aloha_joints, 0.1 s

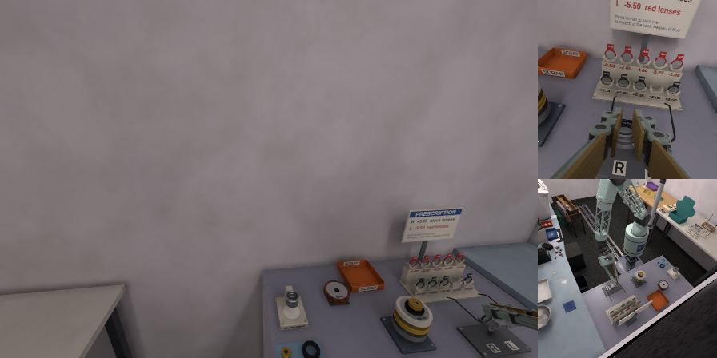R joints 72 39 127 97 48 17, 478 -569 135, 78 0 -62, 0 -100 0, 18. Torso joints 148. Camera 72 199 757, 93 -11 -34, -12 -99 0
[1.259, 0.677, 2.225, 1.688, 0.846, 0.305, 0.10, 0.148]

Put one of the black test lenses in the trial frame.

[1.261, 0.680, 2.226, 1.693, 0.855, 0.296, 0.20, 0.148]
